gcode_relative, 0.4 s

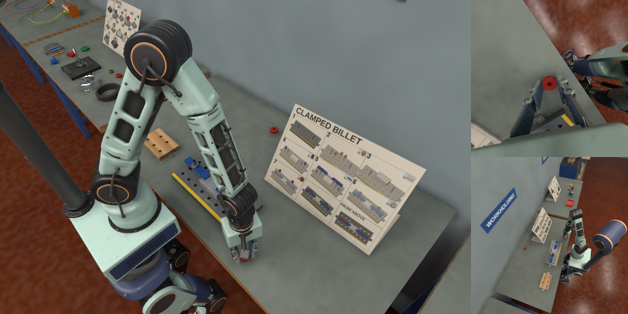R 203 -256 28, -1 0 -100, -92 39 1, 32. Base. Camera -43 -572 869, 43 54 -73, 73 -68 -7

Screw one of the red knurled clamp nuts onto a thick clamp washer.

G91 G1 X-0.2 Y-0.2 Z0.3 A0.0 B-0.2 C0.0 S0.0
